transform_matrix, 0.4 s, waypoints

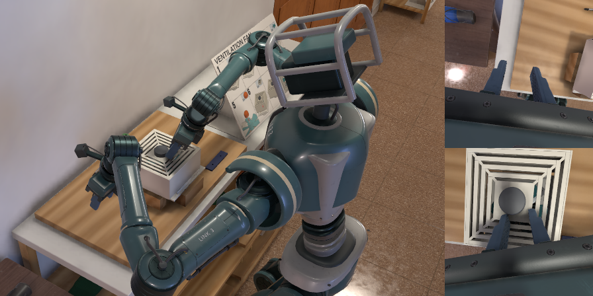R 421 65 162, 42 15 -90, 38 -92 3, 32. L 388 373 224, 37 1 -93, 6 -100 1, 40. Base. Camera -382 1054 1220, 42 -65 -63, -81 -58 6
right matrix: 0.822 0.384 0.420 0.421 0.355 -0.923 0.150 0.065 0.445 0.025 -0.895 0.162; gripper: 0.032
left matrix: 0.925 0.060 0.375 0.388 0.060 -0.998 0.010 0.373 0.375 0.013 -0.927 0.224; gripper: 0.040
base: 0.000 0.000 0.000

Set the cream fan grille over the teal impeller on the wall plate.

right matrix: 0.824 0.379 0.421 0.422 0.351 -0.925 0.145 0.065 0.444 0.028 -0.895 0.159; gripper: 0.019
left matrix: 0.925 0.060 0.374 0.388 0.060 -0.998 0.010 0.373 0.374 0.014 -0.927 0.223
